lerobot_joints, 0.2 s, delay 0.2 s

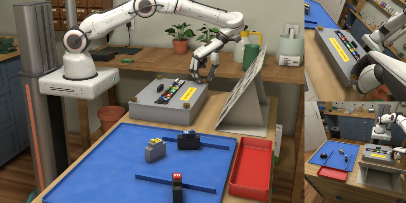R joints -19 59 48 -60 142 118, 638 159 94, 0 0 -100, -90 -43 0, 19, tips 22 47 176, 33 87 177, 9 87 178, -14 57 90, -30 56 82. Torso joints 578. Base. Camera 953 -1416 599, -32 88 -36, 94 34 -2
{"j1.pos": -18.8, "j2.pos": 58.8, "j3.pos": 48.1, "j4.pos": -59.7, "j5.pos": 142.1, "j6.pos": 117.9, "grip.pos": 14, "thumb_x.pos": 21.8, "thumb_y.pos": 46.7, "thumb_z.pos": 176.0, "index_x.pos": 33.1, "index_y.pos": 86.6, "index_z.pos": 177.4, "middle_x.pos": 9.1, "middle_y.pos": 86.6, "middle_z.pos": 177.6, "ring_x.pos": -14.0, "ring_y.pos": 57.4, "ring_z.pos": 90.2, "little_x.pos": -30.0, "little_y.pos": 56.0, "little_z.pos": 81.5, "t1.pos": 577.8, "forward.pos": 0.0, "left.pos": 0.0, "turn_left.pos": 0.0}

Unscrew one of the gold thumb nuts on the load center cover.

{"j1.pos": -24.6, "j2.pos": 48.9, "j3.pos": 65.6, "j4.pos": -61.4, "j5.pos": 118.3, "j6.pos": 106.5, "grip.pos": 3, "thumb_x.pos": 21.8, "thumb_y.pos": 52.9, "thumb_z.pos": 174.6, "index_x.pos": 33.2, "index_y.pos": 84.6, "index_z.pos": 176.8, "middle_x.pos": 9.0, "middle_y.pos": 83.9, "middle_z.pos": 176.8, "ring_x.pos": -13.9, "ring_y.pos": 58.4, "ring_z.pos": 83.9, "little_x.pos": -29.7, "little_y.pos": 57.6, "little_z.pos": 76.2, "t1.pos": 577.7, "forward.pos": -0.1, "left.pos": 0.0, "turn_left.pos": 0.0}
